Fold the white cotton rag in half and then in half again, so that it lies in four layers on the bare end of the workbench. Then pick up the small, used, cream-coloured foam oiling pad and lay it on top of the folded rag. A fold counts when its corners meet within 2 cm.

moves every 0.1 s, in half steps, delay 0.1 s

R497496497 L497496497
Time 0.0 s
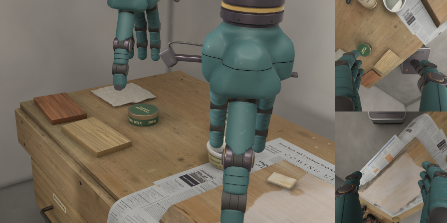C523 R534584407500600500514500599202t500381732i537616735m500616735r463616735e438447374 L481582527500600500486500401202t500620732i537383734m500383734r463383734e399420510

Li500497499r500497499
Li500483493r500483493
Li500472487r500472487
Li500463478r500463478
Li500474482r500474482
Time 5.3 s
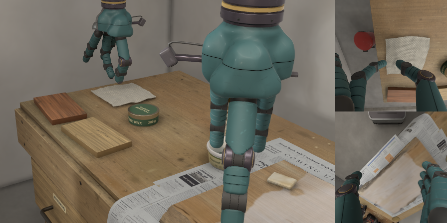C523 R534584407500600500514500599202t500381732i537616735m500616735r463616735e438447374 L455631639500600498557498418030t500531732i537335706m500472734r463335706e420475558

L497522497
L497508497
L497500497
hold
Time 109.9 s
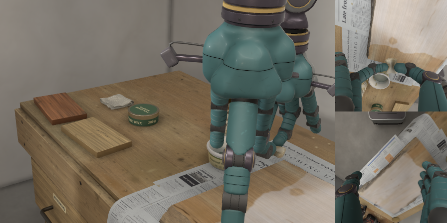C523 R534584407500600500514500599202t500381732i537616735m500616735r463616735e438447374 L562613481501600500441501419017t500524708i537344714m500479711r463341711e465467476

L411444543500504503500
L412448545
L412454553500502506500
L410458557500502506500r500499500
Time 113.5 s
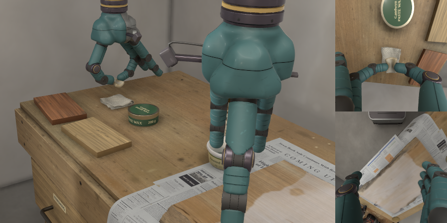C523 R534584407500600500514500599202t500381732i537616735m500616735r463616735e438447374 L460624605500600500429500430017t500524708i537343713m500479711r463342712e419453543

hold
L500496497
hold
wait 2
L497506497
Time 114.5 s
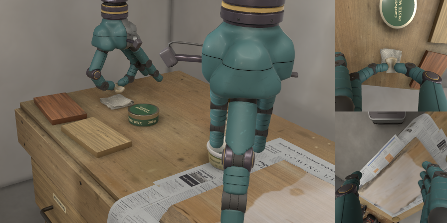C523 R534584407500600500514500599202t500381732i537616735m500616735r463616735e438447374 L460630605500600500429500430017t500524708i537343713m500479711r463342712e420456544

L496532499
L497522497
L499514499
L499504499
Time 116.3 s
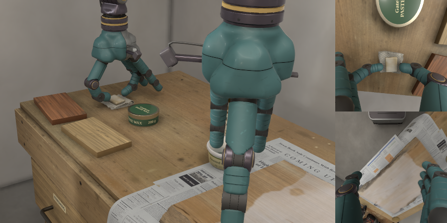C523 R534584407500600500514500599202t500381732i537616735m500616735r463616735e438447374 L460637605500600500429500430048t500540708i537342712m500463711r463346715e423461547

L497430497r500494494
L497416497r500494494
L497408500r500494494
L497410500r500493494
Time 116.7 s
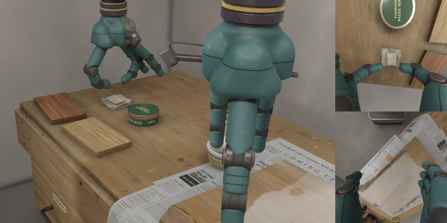C523 R534584407500600500514500599202t500381732i537616735m500616735r463616735e438447374 L460622605501600501429501430049t500540708i537336707m500463711r463343713e417449541

L496420499
L499436499
L499458499r500496497
hold
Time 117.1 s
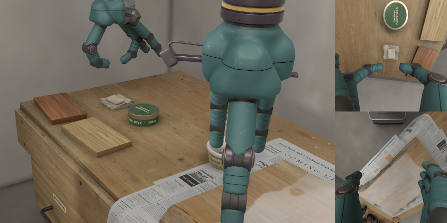C523 R534584407500600500514500599202t500381732i537616735m500616735r463616735e438447374 L460608605501600501429501430049t500540708i537336706m500463711r463338709e412443537

L497494500
hold
hold
hold
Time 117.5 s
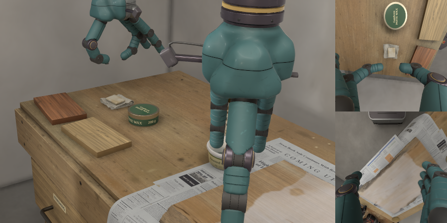C523 R534584407500600500514500599202t500381732i537616735m500616735r463616735e438447374 L460606605500600500429500430049t500540708i537336706m500463711r463336707e412442537

hold
L497496497
hold
hold
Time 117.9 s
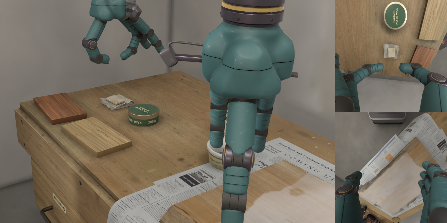C523 R534584407500600500514500599202t500381732i537616735m500616735r463616735e438447374 L460606605500600500429500430049t500540708i537336706m500463711r463336707e412442537

hold
hold
hold
hold
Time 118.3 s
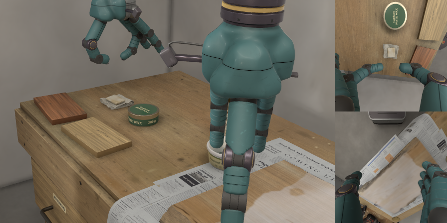C523 R534584407500600500514500599202t500381732i537616735m500616735r463616735e438447374 L460606605500600500429500430049t500540708i537336706m500463711r463336707e412442537

done
